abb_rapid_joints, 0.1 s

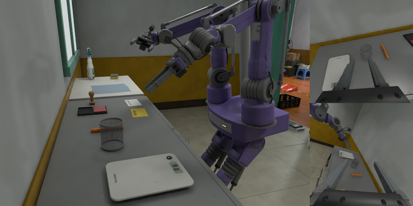R joints 17 -3 103 86 84 61, 445 -76 1179, 39 91 -12, 87 -32 37, 80. L joints 24 -7 102 35 39 133, 502 323 1065, 77 -2 -64, -7 -100 -6, 40. Torso joints 279. Camera 681 1048 1246, -25 -92 -30, -96 26 0
T_ROB_R: MoveAbsJ [17.4,-3.1,102.8,86.2,83.8,60.9], vmax, fine, tool0;
T_ROB_R: g_MoveTo 80.0;
T_ROB_L: MoveAbsJ [24.1,-6.8,101.8,35.1,39.5,132.9], vmax, fine, tool0;
T_ROB_L: g_MoveTo 40.0;
Set_torso [279.2];

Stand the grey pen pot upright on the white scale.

T_ROB_R: MoveAbsJ [17.4,-3.0,102.8,86.2,83.8,60.9], vmax, fine, tool0;
T_ROB_L: MoveAbsJ [19.6,-0.9,109.6,35.0,35.8,136.3], vmax, fine, tool0;
